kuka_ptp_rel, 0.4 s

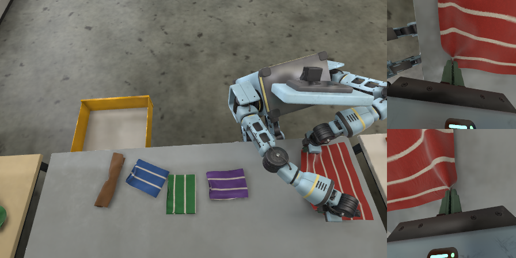R joints 129 4 -89 42 93 -95 -32, 672 -78 876, -1 1 -100, 94 -34 -1, 2. L joints 160 12 -113 118 116 -63 161, 374 12 878, 1 0 -100, 93 -37 1, 2. Torso joints 296. Base. Camera 613 -642 2000, -44 9 -89, 29 95 -5

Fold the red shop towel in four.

R: PTP_REL {A1 4.23, A2 -4.18, A3 1.57, A4 -7.27, A5 2.15, A6 -5.32, A7 -0.64}
R: GRIP(0.0)
L: PTP_REL {A1 -2.68, A2 11.06, A3 9.93, A4 2.82, A5 -1.07, A6 -12.12, A7 -1.03}
L: GRIP(0.0)
